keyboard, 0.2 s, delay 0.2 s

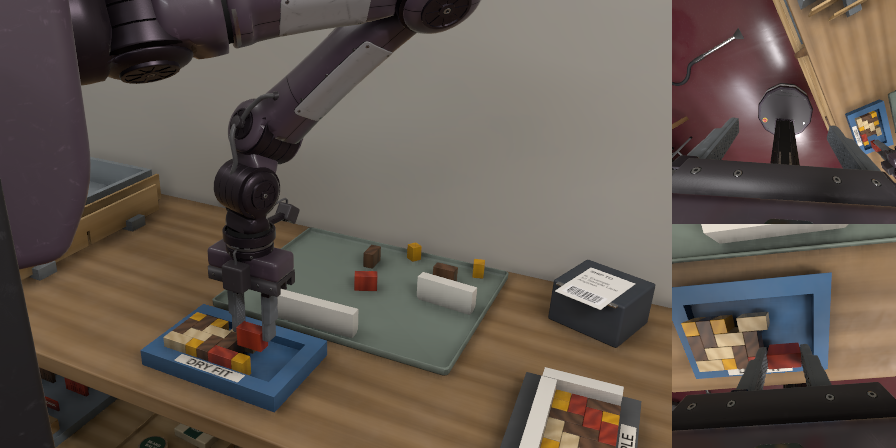R -112 530 828, 0 100 -1, 89 0 -46, 39. L -574 213 798, 0 100 0, 85 0 52, 110. Base. Camera 1470, 0 41 91, 100 -1 0

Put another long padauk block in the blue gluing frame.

R> f8 x5
